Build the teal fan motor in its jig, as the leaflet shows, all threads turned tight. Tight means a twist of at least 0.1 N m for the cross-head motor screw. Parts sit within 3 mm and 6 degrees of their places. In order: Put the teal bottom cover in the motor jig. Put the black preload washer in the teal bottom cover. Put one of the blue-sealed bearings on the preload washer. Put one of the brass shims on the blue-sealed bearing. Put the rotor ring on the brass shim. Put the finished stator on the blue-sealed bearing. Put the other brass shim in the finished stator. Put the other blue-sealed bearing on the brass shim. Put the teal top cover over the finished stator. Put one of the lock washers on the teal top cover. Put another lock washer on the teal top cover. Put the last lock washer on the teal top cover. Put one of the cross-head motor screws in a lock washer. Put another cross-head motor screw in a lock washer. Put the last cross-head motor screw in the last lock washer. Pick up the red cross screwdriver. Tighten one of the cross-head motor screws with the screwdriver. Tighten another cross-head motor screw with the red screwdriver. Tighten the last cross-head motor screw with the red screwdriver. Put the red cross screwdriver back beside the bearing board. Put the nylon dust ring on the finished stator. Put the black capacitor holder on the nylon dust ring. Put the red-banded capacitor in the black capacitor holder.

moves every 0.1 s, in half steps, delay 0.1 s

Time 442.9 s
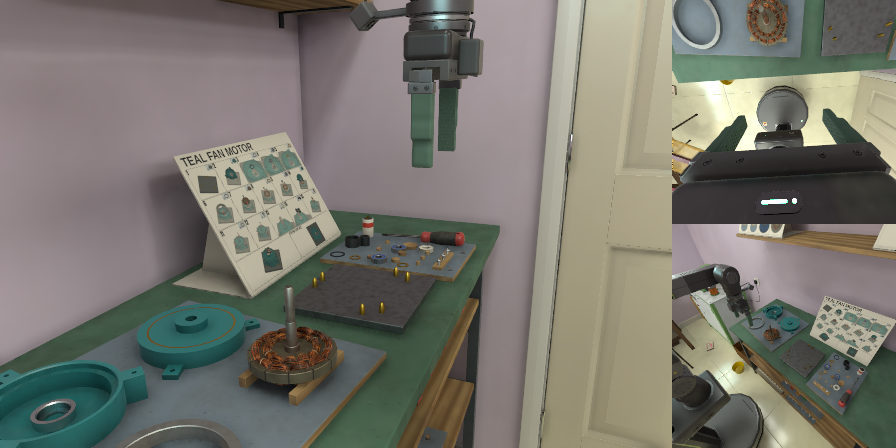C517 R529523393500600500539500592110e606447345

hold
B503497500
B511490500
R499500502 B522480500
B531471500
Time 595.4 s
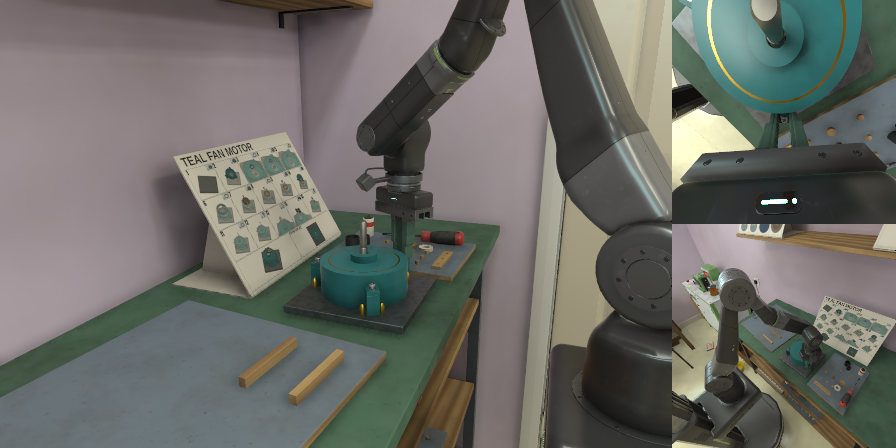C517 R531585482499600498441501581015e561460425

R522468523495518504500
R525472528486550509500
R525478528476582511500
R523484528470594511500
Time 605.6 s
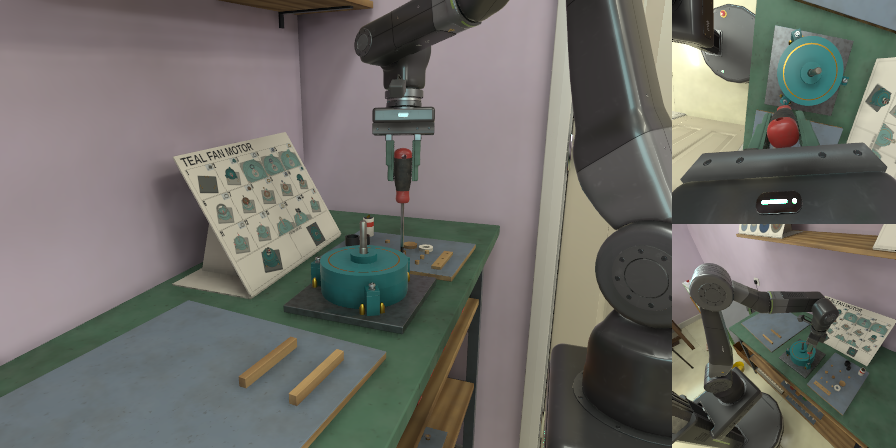C517 R531548482497598483401500516033e571454416

R499506498501606502500
R499506498500606500500
R500506500500606500500
R500506500500606500500
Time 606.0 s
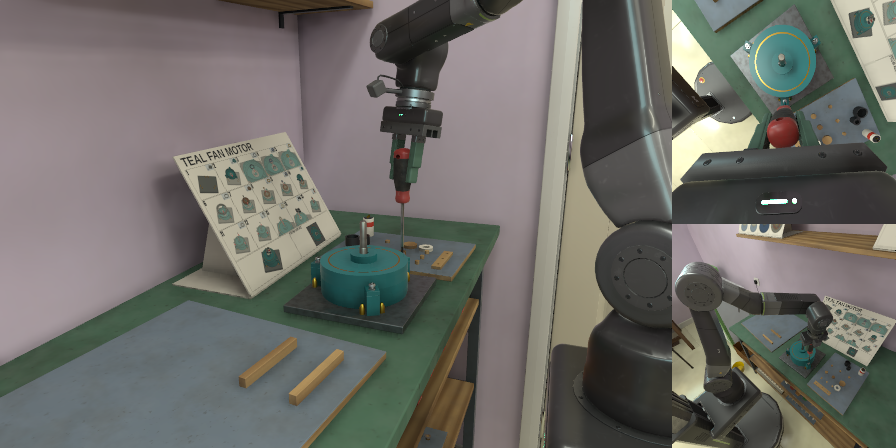C517 R531548482486598490440500580033e576451412

R500506500500606500500
R500506500498606501500
R499506498498606501500
R499506498500604500500
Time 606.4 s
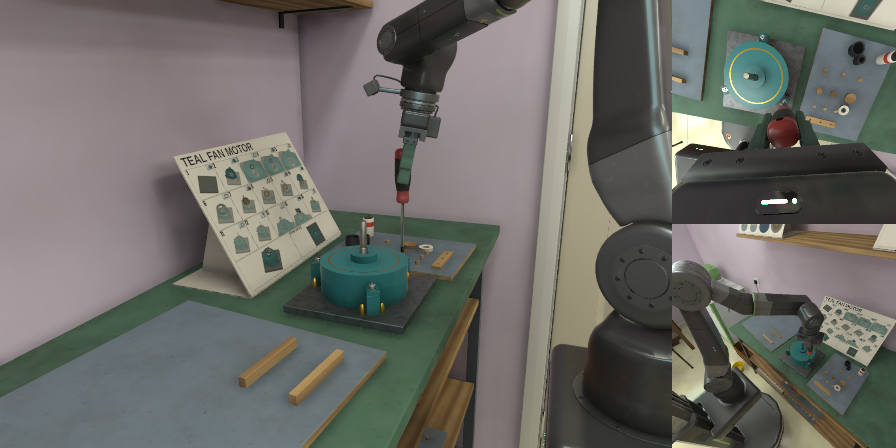C517 R531548482482598504523500597033e579450406

R499506498500600500500
R500506500499578502500
R500506500499554502500
R499506498499528502500
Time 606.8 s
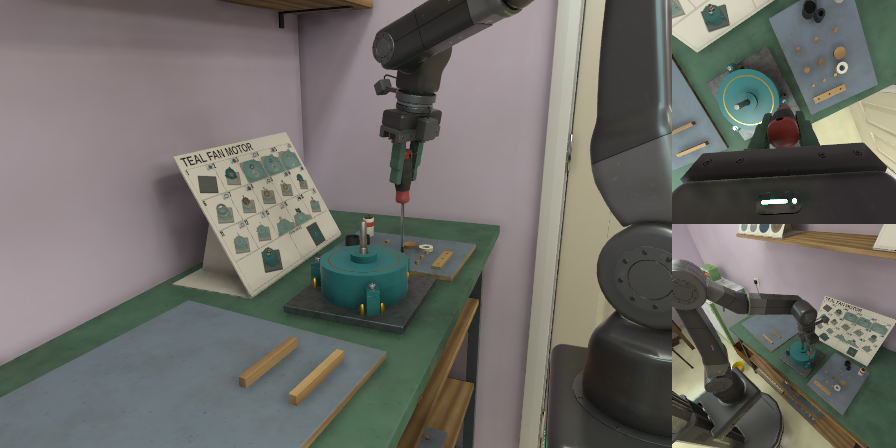C517 R531548482488598514577500564033e580449403

hold
hold
hold
R499504498500520500500
R500504500500544500500
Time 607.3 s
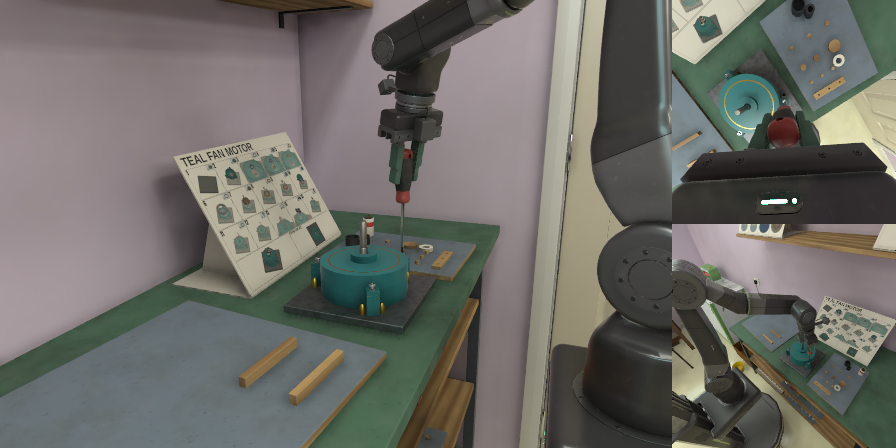C517 R531548482489598515581500558033e580449402

R500504500498572501500
R502504499498596501500
R501504498500608500500
R501504498500610500500
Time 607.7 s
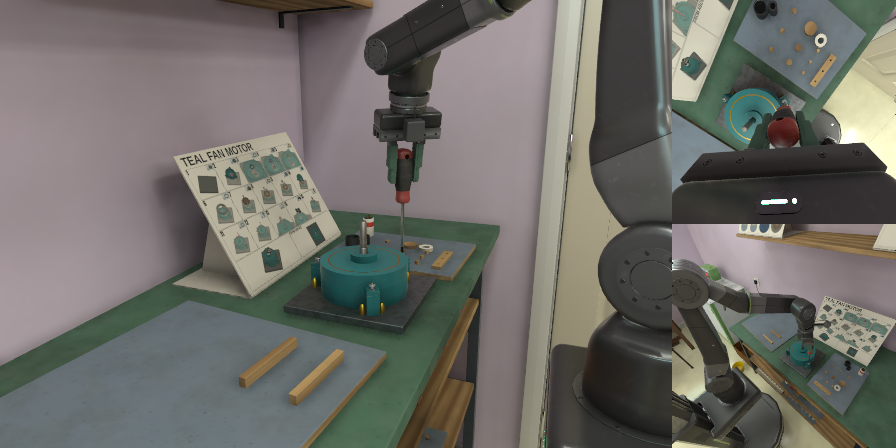C517 R531548482498598518599500512033e578449403

R501504498501610502500
R501504498501610502500
R501504498501610502500
R501504498501610502500
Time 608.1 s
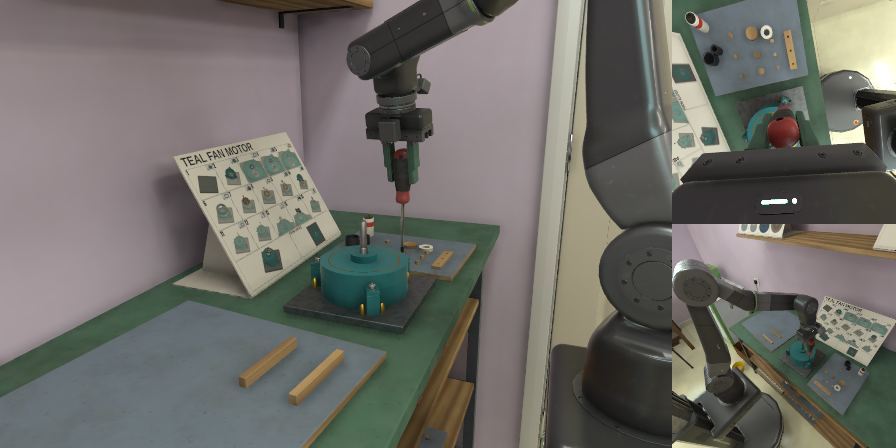C517 R531548482512598514577500436033e573451406

R501504498501610502500
R501504498501610502500
R501504498501610502500
R499504498500606500500
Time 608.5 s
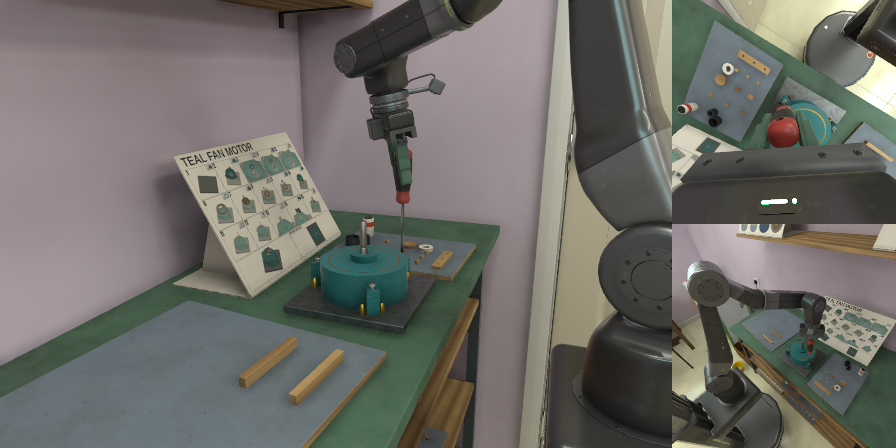C517 R531548482518598502507500400033e569453411

R499504498500584500500
R501504498500558500500
R501504498502532501500
hold
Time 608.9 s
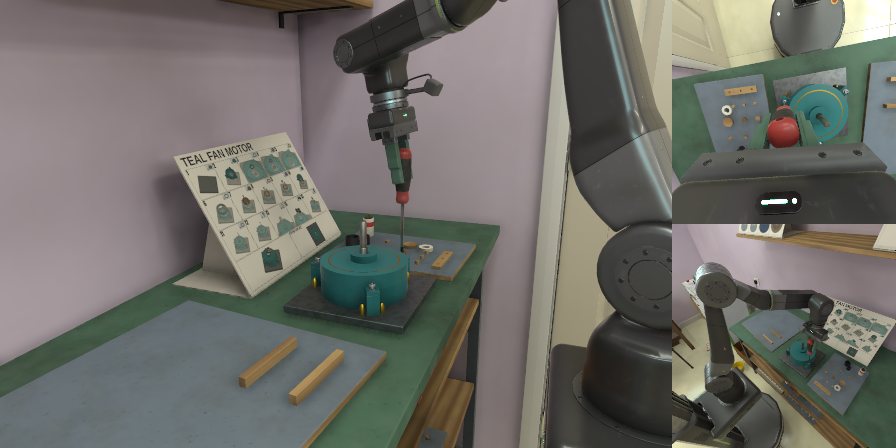C517 R531548482515598491448500415033e567454415

hold
R500504500500500500500
hold
hold
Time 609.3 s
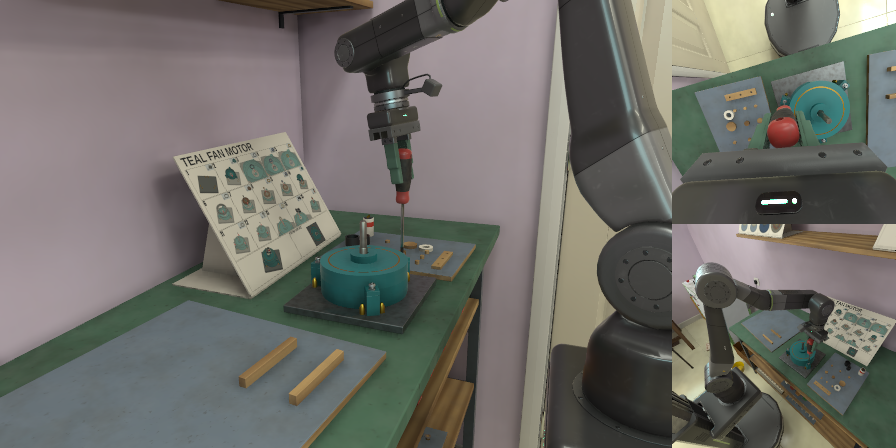C517 R531548482515598490443500418033e567454415

R501494498500492500500
R501486498500480500500
R501486496500464500500
R501492498500448500500
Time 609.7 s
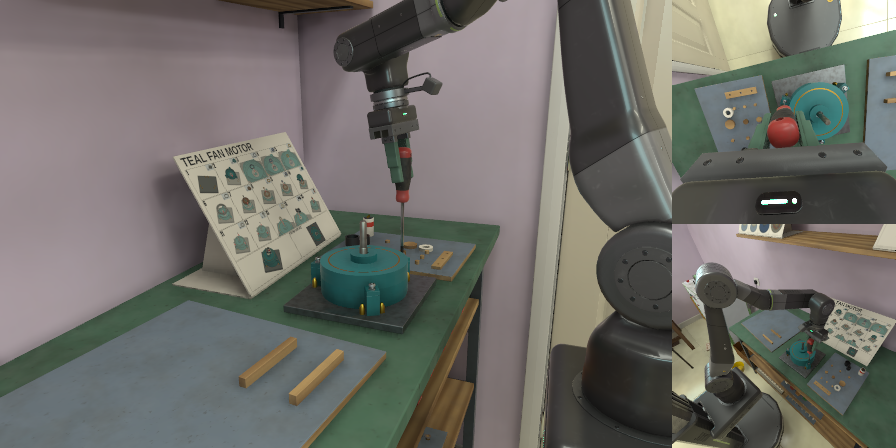C517 R531547482516598491449500414033e568454415

R501498498500422500500
R502500499502400499500
R501498498502388499500
R501498498500384500500
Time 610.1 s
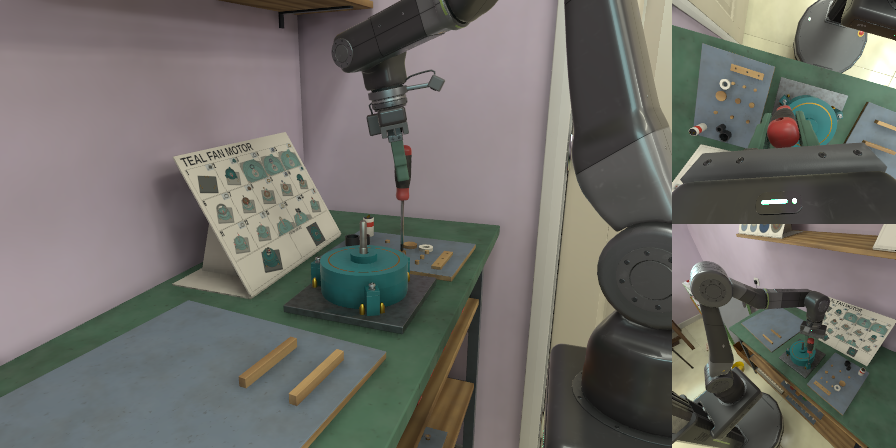C517 R531547482518598501502500400033e569453411

R502498499500384500500
R502498499500386500500
R501498498500386500500
R500498500499384498500
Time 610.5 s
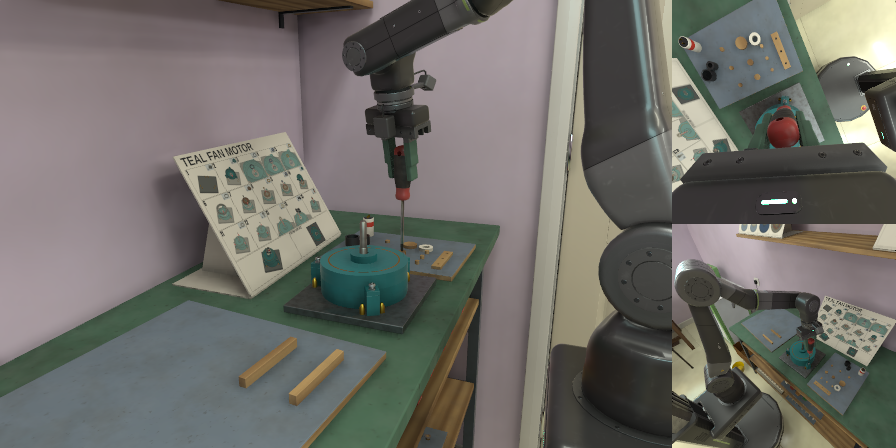C517 R531547482511598515578500437033e574450406

R500498500499384498500
R499500498500384500500
R501498498500386500500
R501498498500386500500
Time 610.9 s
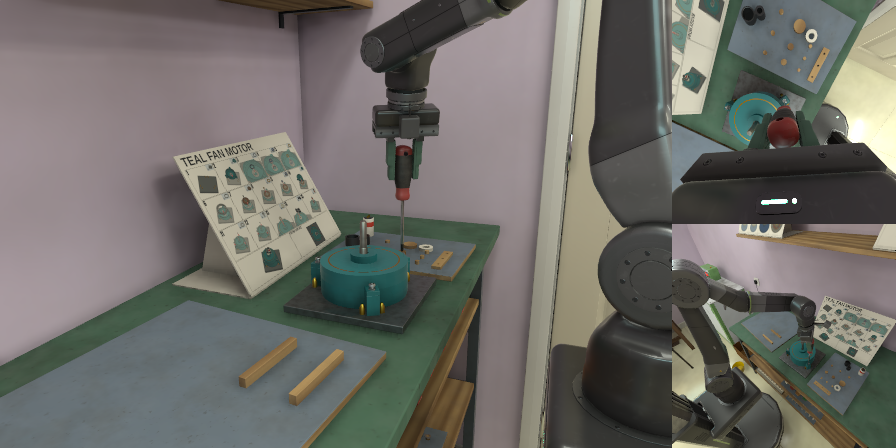C517 R531547482497598518598500518033e579449402

R500500500500384500500
R500500500502384499500
R499498498501384498500
R499498498499384498500
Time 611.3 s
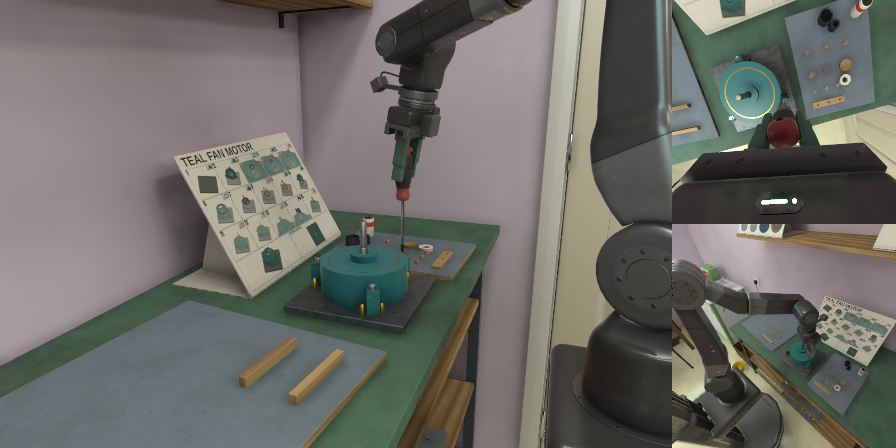C517 R531547482484598510551500586033e580449403

R499500498500384500500
R499500498500384500500
R501498496500384500500
R501498498500388500500
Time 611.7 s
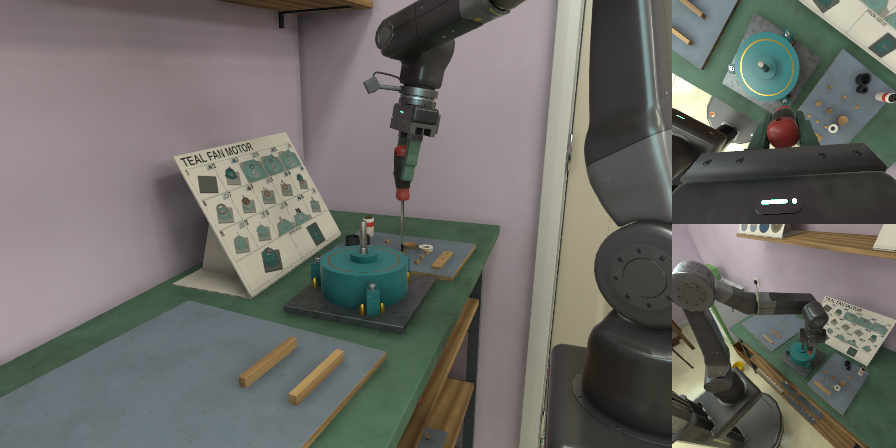C517 R531547482483598494468500595033e578450409

R501500498500410500500
R499500498502438499500
R501500498502468499500
R501502498
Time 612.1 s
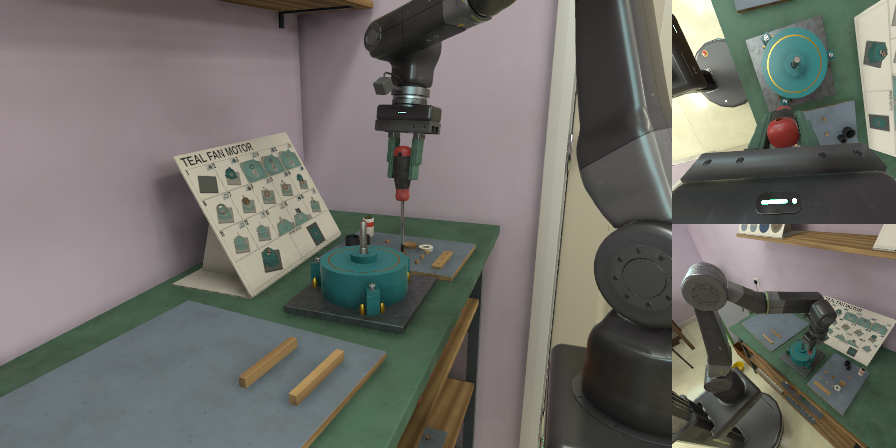C517 R531547482490598485418500558033e574452414

R501506498
R499508498501504502500
R501506498500522500500
R500502500500548500500
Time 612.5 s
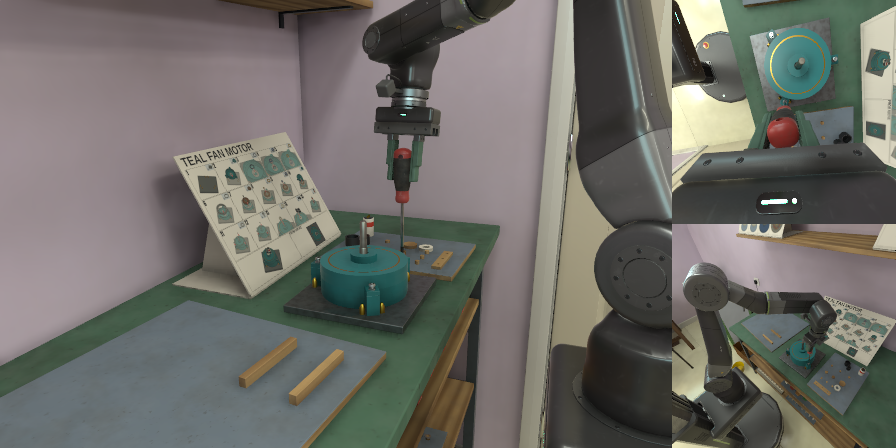C517 R531548482491598485414500551033e574453414

R502502499500580500500
R502502499502606499500
R501502498502618499500
R502502499500618500500
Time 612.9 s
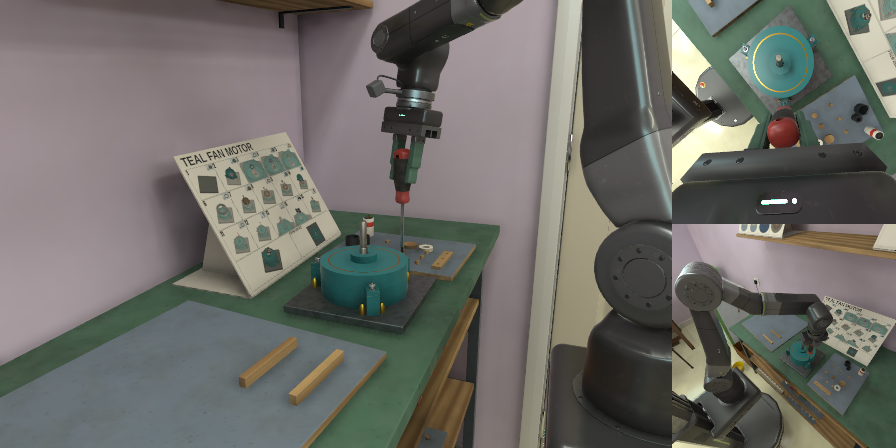C517 R531548482485598490444500583033e577451411

R502502499500618500500
R502504499500618500500
R500502500500614500500
R502502499498612501500
